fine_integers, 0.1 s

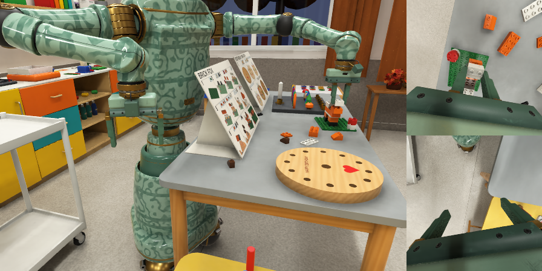R 334 -388 851, -1 0 -100, 68 74 0, 110. L 621 353 859, 0 0 -100, -86 -51 0, 30. Base. Camera 896 -775 1110, -61 71 -35, 76 65 -1
33415,-38769,85144,-11391,-29189,-2,11000,62070,35293,85853,27318,-15486,-31,3032,0,0,0

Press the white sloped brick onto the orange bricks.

33409,-38768,85147,-11391,-29190,-2,11000,62076,35321,85548,27325,-15476,-37,2034,-7,16,2
